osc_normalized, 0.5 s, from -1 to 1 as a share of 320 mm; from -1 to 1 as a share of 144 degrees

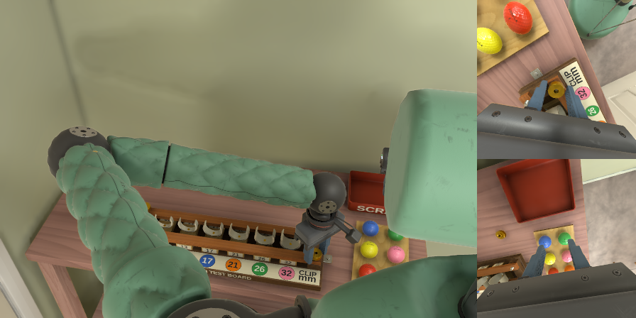R 669 -214 142, 0 0 -100, -26 -97 0, 44. L 555 4 65, -1 0 -100, -52 85 1, 37. Base. Camera -148 223 1022, 74 -4 -67, -6 -100 -1

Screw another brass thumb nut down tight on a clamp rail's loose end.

[0.000, 0.000, 0.000, 0.000, 0.000, 0.000, 0.20, 0.001, 0.001, 0.001, -0.001, -0.001, 0.007, 0.68, 0.000, 0.000, 0.000]
